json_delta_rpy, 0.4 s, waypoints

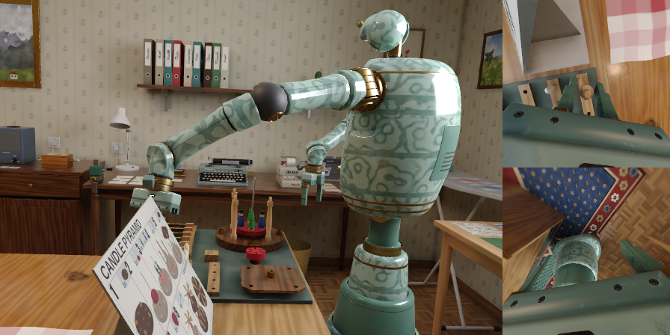R 370 -173 86, 0 1 -100, 0 -100 -1, 110. L 293 743 143, -11 32 -94, 94 33 0, 30. Base. Camera -485 1351 483, 61 -78 -15, -78 -62 5

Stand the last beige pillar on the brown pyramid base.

{"right": {"position": {"x": 0.0, "y": -0.1, "z": 0.0}, "rotation": {"roll": 0.0, "pitch": 0.1, "yaw": 0.0}}, "left": {"position": {"x": -0.1, "y": 0.0, "z": 4.0}, "rotation": {"roll": 0.0, "pitch": -0.1, "yaw": 0.0}, "grip": 0.00}}
